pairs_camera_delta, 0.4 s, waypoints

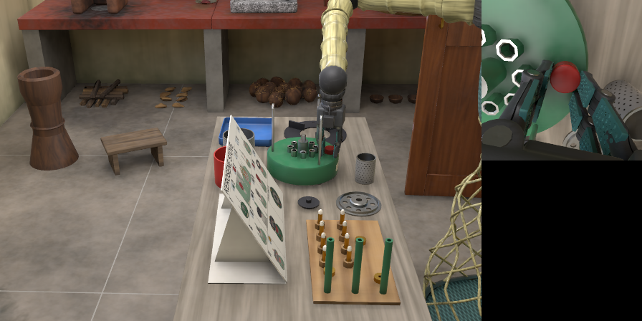R 282 -38 1897, 2 88 47, 95 12 -28, 33. Camera 943, -2 -88 -47

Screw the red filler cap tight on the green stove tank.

position x=+1 y=+0 z=+0 rotation rx=-0.1 ry=+1.0 rz=+0.5 grip=+10
